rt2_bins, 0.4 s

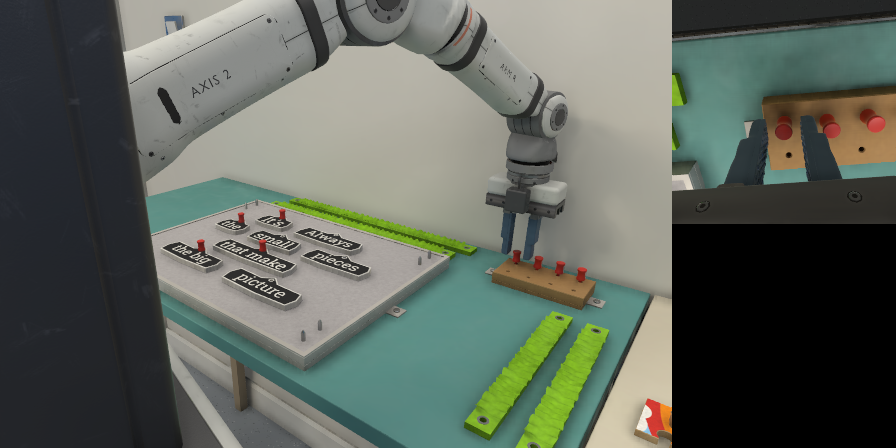R 36 -704 847, 0 0 -100, -97 -24 0, 26. Base. Camera -386 -16 1183, 75 -55 -36, -59 -81 0

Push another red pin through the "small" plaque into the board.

0 128 128 122 128 128 128 195 128 128 128
